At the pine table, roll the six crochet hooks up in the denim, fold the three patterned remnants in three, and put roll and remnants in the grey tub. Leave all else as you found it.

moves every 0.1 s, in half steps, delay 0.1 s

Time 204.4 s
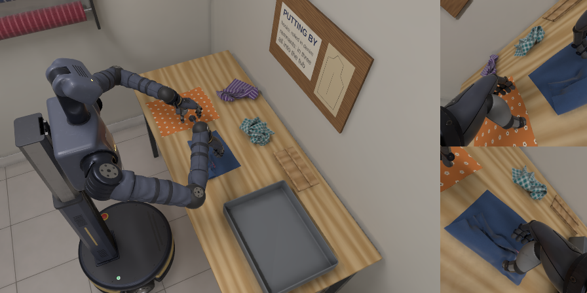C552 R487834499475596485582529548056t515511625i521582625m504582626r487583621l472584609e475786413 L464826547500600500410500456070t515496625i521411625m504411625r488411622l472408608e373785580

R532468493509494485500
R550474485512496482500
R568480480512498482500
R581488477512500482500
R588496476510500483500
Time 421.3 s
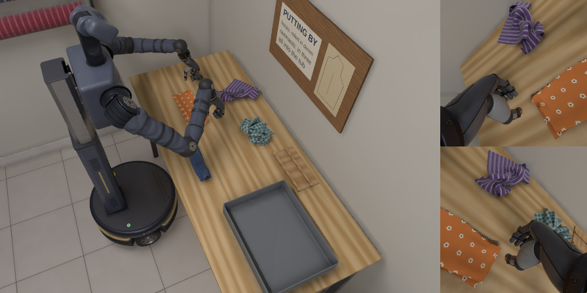C552 R489832562472595487585531541026t515526625i521568625m504567625r487568622l472569609e464803484 L458832630471595488412469464027t515474624i521433625m504432626r488432622l472430610e374792650

R499450509512500476500 L506452493510500476500
R497464508509500481500 L504464494508500482500
R498482505504500490500 L503480497504500490500
L501494497
hold
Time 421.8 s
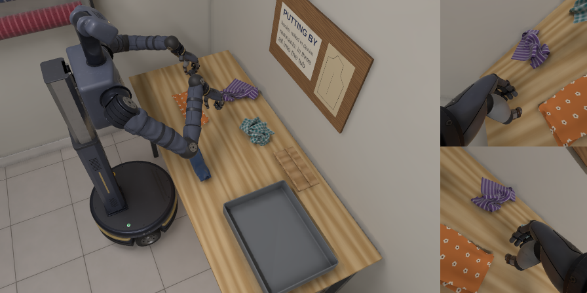C552 R490820565491600496590510543026t515526625i521568625m504567625r487568622l472569609e465802482 L460820629491600496408490462027t515474624i521433625m504432626r488432622l472430610e370791652

L500502500500500500500
L500500500
B501500499
B505500490
B513500475
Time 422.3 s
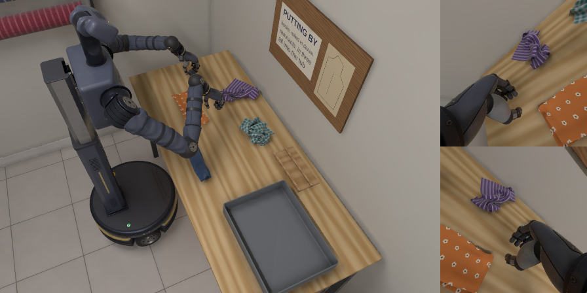C552 R490820565491599496590510543026t515526625i521568625m504567625r487568622l472569609e465802482 L460821629491600496408490462027t515474624i521433625m504432626r488432622l472430610e370791652

R504502498 L504502498 B522499458
R507504497 L507504497 B529499444
L507502497500502500500 B533498437
B534498436
L499498498 B532498441
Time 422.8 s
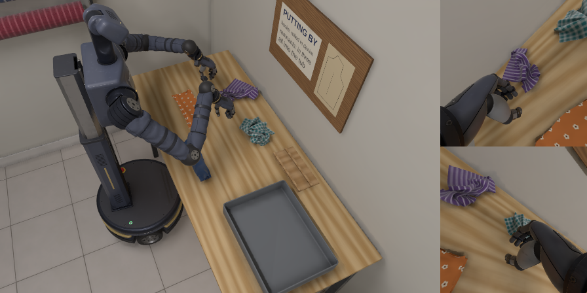C552 R506821548490599497595510528026t515526625i521568625m504567625r487568622l472569609e468802471 L487821616491600498403490478027t515474624i521433625m504432626r488432622l472430610e402791654

R497498499 B526499451
B518499465
R496496502 L494498502 B509500482
hold
R495496504 L493498505
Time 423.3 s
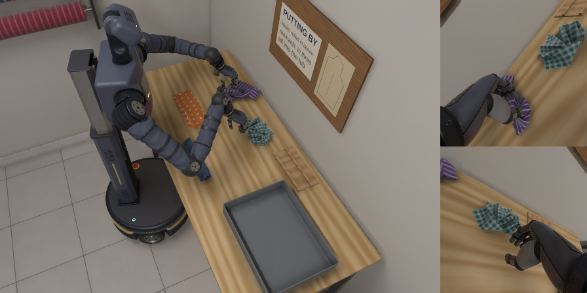C552 R520821529490599499599511512026t515526625i521568625m504567625r487568622l472569609e469802459 L512821599490600499401490494027t515474624i521433625m504432626r488432622l472430610e433791651

hold
hold
hold
hold
hold
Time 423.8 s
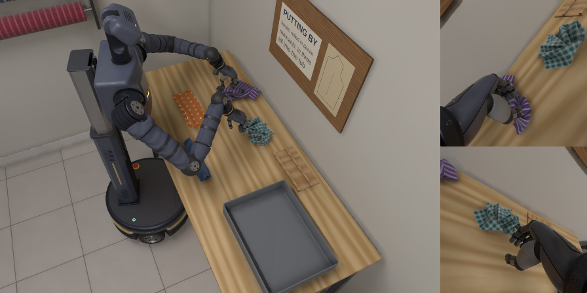C552 R519821529490599499599510512026t515526625i521568625m504567625r487568622l472569609e469802459 L511821600491600499401491494027t515474624i521433625m504432626r488432622l472430610e432791651

hold
hold
L504500509500508500500t500501500i500499500m500499500r500499500l500498500
L506500524500516500500t500505500i500495500m500495500r500495500l500495500
L508502540499524498500
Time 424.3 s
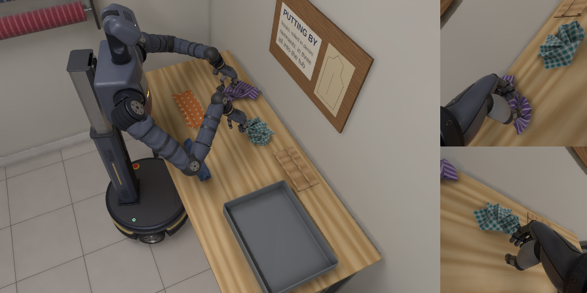C552 R519821529490599499599510512026t515526625i521568625m504567625r487568622l472569609e469802459 L511821601490600499401490496027t515474624i521432625m504432626r488432622l472430610e432790652

L511504547498530496500
L513504551498534496500
L513506551499534498500
L515508550499534498500
L515510550497534497500
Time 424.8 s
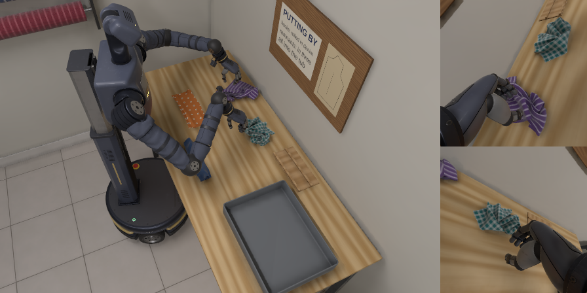C552 R519820529490599499599510512026t515526625i521568625m504567625r487568622l472569609e469802459 L515822614492600501404492527036t515479624i521428625m504427626r488427622l472426610e425784659

L514510548497534497500
L512512549499534498500
L514512548501534497500
L514514548498534496500
L513518547498534496500
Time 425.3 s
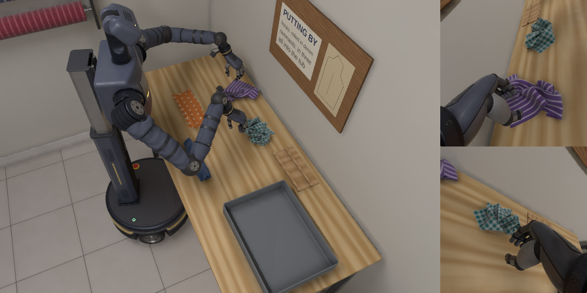C552 R519820529490599499599510512026t515526625i521568625m504567625r487568622l472569609e469802459 L518825626495600502416495553036t515479624i521428625m504427626r488427622l472426610e425782660

L513524547499532498500
L514532544499532498500
L514538544498532496500
L514546544501532497500
L514548544501530497500
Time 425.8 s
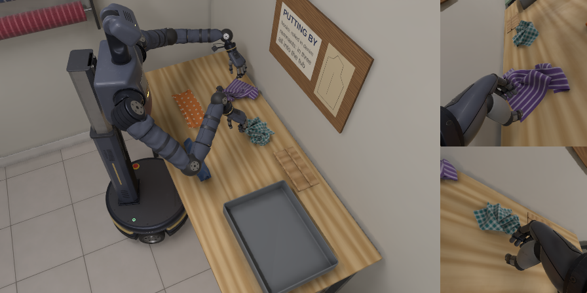C552 R519820529490599499599510512026t515526625i521568625m504567625r487568622l472569609e469802459 L522833639498600501436498576036t515479624i521428625m504427626r488427622l472426610e432783656

L512542534499526498500
L507532523499518498500
L503516512502510499500
hold
hold
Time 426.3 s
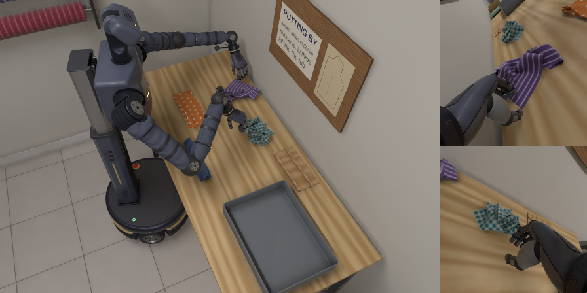C552 R519821529490599499599510512026t515526625i521568625m504567625r487568622l472569609e469802459 L525842647499600500452499588036t515479624i521428625m504427626r488427622l472426610e442784650

hold
L501506502
L503512501
L503514501
L501516502
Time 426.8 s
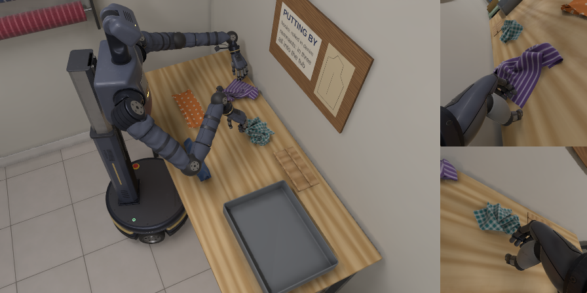C552 R519820529490599499599510512026t515526625i521568625m504567625r487568622l472569609e469802459 L525843647499600501452499588036t515479624i521428625m504427626r488427622l472426610e442784649

L501516502
L500514500
L500510500
L500508500
L500508500
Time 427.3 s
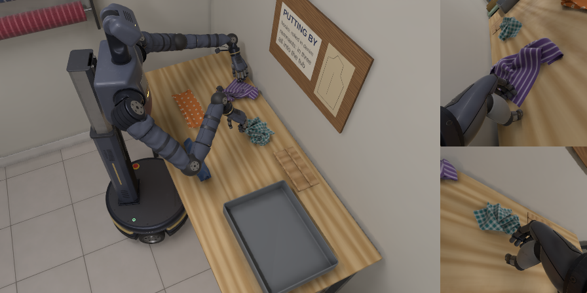C552 R519820529490599499599510512026t515526625i521568625m504567625r487568622l472569609e469802459 L525847647499600501452499588036t515479624i521428625m504427625r488427622l472426610e444785648

hold
hold
Lt500496500i500501500m500501500r500506500l500506500
L500508500t501491499i500503500m500502500
L499508498t500497500i500501500m500501500
L499508498t501492498i500504499m500503499r500503500l500502499
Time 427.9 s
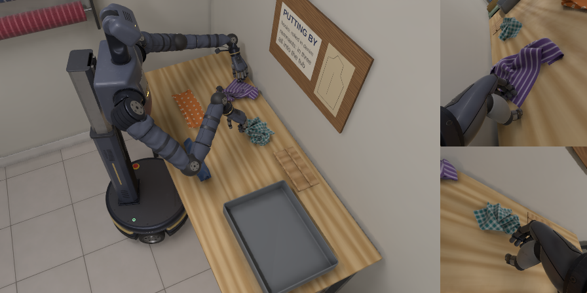C552 R519820529490599499599510512026t515526625i521568625m504567625r487568622l472569609e469802459 L525847647500600501452499588031t515475624i521430625m504429625r488432622l472430610e444785647

L500508500t500499500i500500501m499500500
L501508497t500493499i500503500m500501500l500501500
Lt499502501i500499501m500499501
L499508498t501490498i500505499m500503500r500501500l500501500
L500508500t502480493i500511497m500507498r500502500l500502500
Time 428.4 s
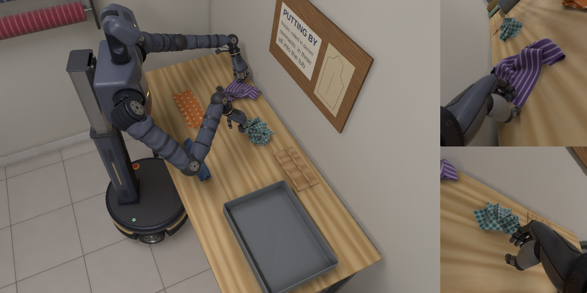C552 R519820529490599499599510512026t515526625i521568625m504567625r487568622l472569609e469802459 L526847646500600501452499588021t515469623i521433625m504431625r488434622l472433609e444785647

L501508497t503472488i500515495m500509497l500502500
Lt502481491m500507498r500503500l500503500
Lt501493497i499506499m500503500r500503500l500503500
L499502498t499516507i500493503m500495503
Lt499520507i500494503m500496503r500498500l500498500
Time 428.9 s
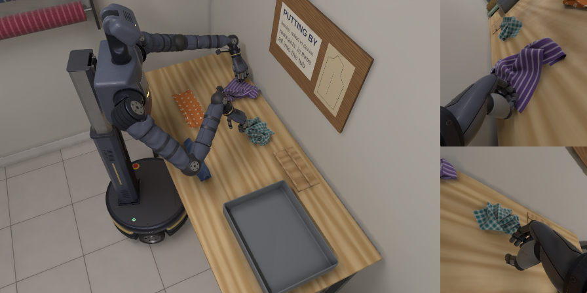C552 R519820529490599499599510512026t515526625i521568625m504567625r487568622l472569609e469802459 L526848646499600501452499588000t516450617i521442622m504441622r488438622l472436609e444785647

Li500492503
Lm500498502
Li501493503
Li501493502m500497501
Li501493502
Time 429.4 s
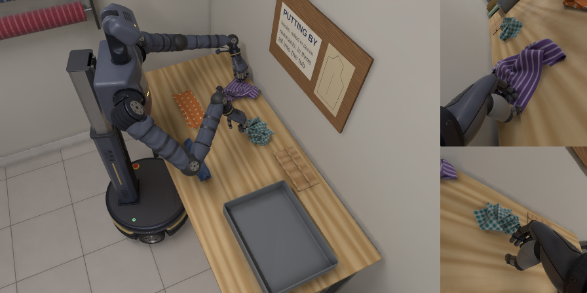C552 R519820529490599499599510512026t515526625i521568625m504567625r487568622l472569609e469802459 L526847646500600501452499588016t515469624i521439625m504438625r488436622l472434609e444785647

Li500493502
Li500493502
L499506498500500500500i500492501
L499500498m500501500
L500496500498500501500
L500492500t500501500i501496501m500499500r500499499l501498500
L501490497t500510500i500491499m500491500r500490500l501490500
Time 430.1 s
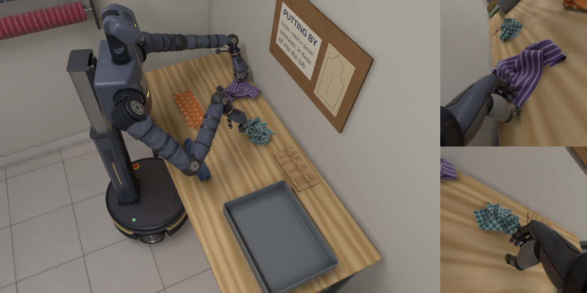C552 R519821529490599499599510512026t515526625i521568625m504567625r487568622l472569609e469802459 L526847645499600500452500588021t515470624i521431626m504436625r488436622l472434609e444785647

L501492497t500518500i500487499m500484500r500486500l499483500
L503496497t500518500i500487499m500484500r500482500l500482500
L504498494m500488500
L503500492i500497500
L503500492
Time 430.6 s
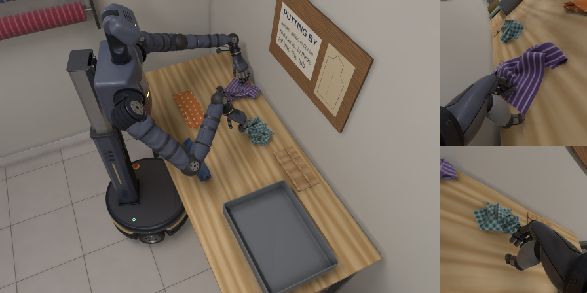C552 R519820529490599499599510512026t515526625i521568625m504567625r487568622l472569609e469802459 L527845645499600500452500588057t515489624i521416626m504418626r488417622l472413609e444785647

L503500492
L503498492
L503500492
L504500494
L504500494
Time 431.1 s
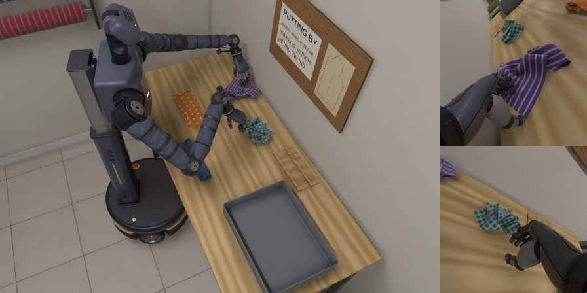C552 R519820529490599499599510512026t515526625i521568625m504567625r487568622l472569609e469802459 L528845643499600500452500588060t515490624i521415626m504416626r487415622l473413609e445785647

L503500492
L503500492
L504502494
L505502496
L501504497
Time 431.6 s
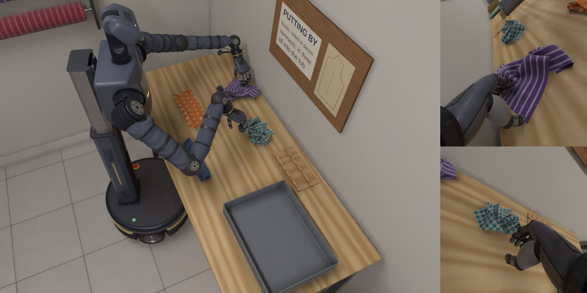C552 R519820529490599499599510512026t515526625i521568625m504567625r487568622l472569609e469802459 L529846641499600500452500588060t515490624i521415626m504416626r487415622l473413609e446786646

L500504500
L500506500
L500508500
L500510500
L500508500
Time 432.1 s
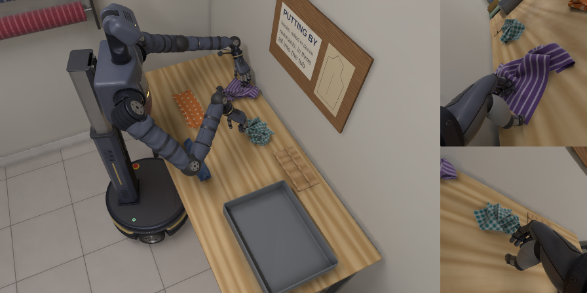C552 R519820529490599499599510512026t515526625i521568625m504567625r487568622l472569609e469802459 L529847640499600500452500588060t515490624i521415626m504415626r487415622l473413609e446786645

L498508501
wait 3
Lt500498500r500503500l500504500
Lt500499500i499502499m500502500r500501500l500502500
L499508498t500498500i499503500m500503500r500502500l500502500
Lt500491500i500503500m500502500r500504500l500503500
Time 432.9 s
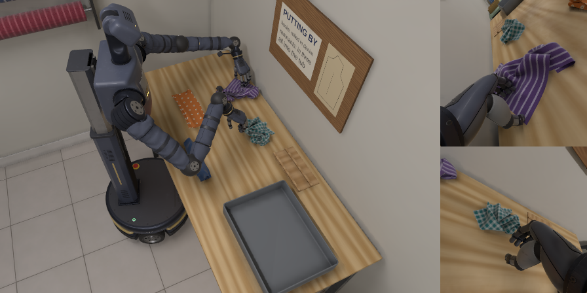C552 R519820529490599499599510512026t515526625i521568625m504567625r487568622l472569609e469802459 L529847640500600499452501588058t515490624i521417625m504417625r488417622l473415609e446786645

L499506498t501483499i500506500m500504500l500504500
Lt501481497i500508499m500505499r500504500l500504500
Lt501488498m500505499r500505500l500504500
Lt500497499i500505500m500504500r500505500l500504500
L498506501t500504501i500501500m500501500r500502500l500501500
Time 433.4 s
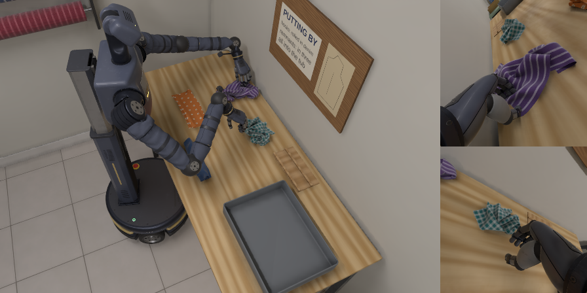C552 R519820529490599499599510512026t515526625i521568625m504567625r487568622l472569609e469802459 L529847640500600500452500588032t516471622i521424625m504423624r488424622l473422609e446786645

Lt499511502i500498501m500498501r500497500l500497500
Lt499514502i500496501m500497501r500495500l500495500
Lt499512501m500497501
Lt500510500i500496500
Lt500507500i501496500m500498500r500499500
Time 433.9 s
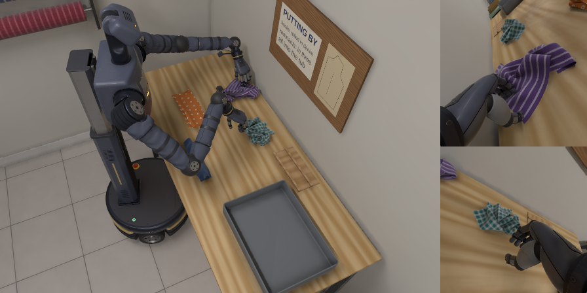C552 R519820529490599499599510512026t515526625i521568625m504567625r487568622l472569609e469802459 L529847640500600500452500588047t515484624i521423625m504421625r488420622l473418610e446786645

L499508498t500505500
Lt500498500i501500500m500499500r500504500l500504500
Lt501491500i500504500m500502500r500506500l500506500
L499506498t501483499i499507500m500504500
Lt501480497i499510499m500505499
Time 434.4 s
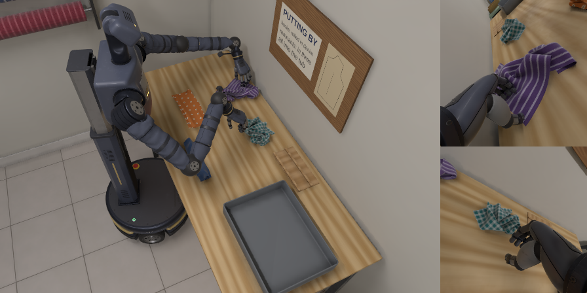C552 R519820529490599499599510512026t515526625i521568625m504567625r487568622l472569609e469802459 L529847640500600500452500588048t515485624i521422625m504421625r488425622l473423609e446786645

Lt501487498m500504500r500503500l500503500
Lt500496499m500503500r500504500l500504500
L498506501t500504501i501500500m500501500r500501500l500501500
Lt499510502i501495501m500498501r500497500l500497500
Lt499513502i500493501m500497501r500494500l500494500
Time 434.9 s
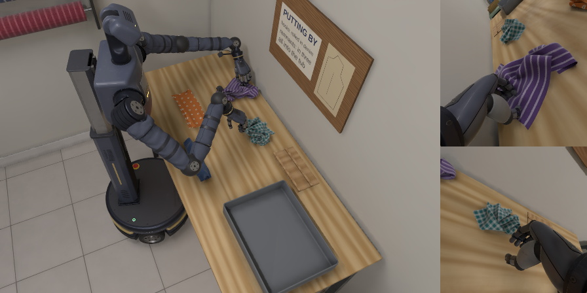C552 R519820529490599499599510512026t515526625i521568625m504567625r487568622l472569609e469802459 L530847640500600500452500588028t516472623i521430624m504426624r488428622l473426610e447786644

L499506498i500493501m500497501
L499506498t500508501i500494501m500497501
Li500495501m500497501
Lt500505501m500496501
Lt500503500i500498500m500498500r500501500l500501500
Lt500502500m500499501
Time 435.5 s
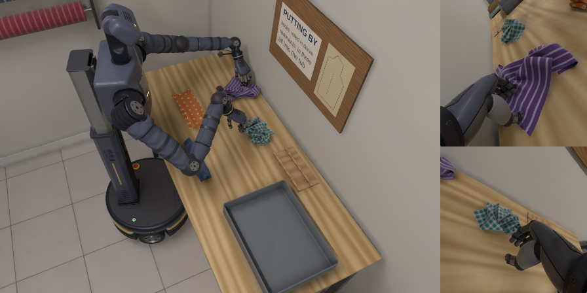C552 R519820529490599499599510512026t515526625i521568625m504567625r487568622l472569609e469802459 L530847639500600500452500588044t515483625i521424625m504424625r488423622l472421610e446786644

L499508498t500499500i500499500m500499500r500505500l500504500
Lt501490499i500504500m500502500r500506500l500506500
L499508498t501481497i500509499m500504499
Lt502477495i500512498m500506499
Lt501486496m500506499r500503500l500503500
Lt500498500i500505500m500504500r500505500l500505500
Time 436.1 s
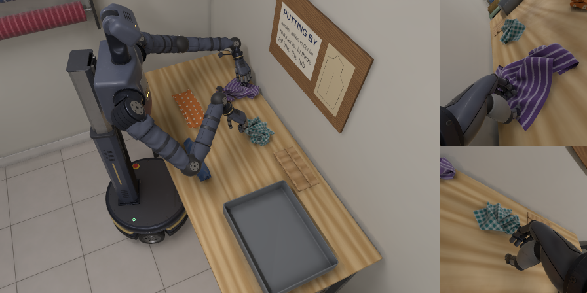C552 R519820529490599499599510512026t515526625i521568625m504567625r487568622l472569609e469802459 L530847639500600500452500588021t516466622i521431624m504428624r488429622l472427610e447786644

L498504501t499504502i500500501r500503500l500503500
Lt499510503i500496501m500499501r500499500l500499500
Lt499514503i500493501m500497501r500495500l500495500
Lt499513502i500492501m500496501r500495500l500495500
L500506500t500511501i500493501m500496501
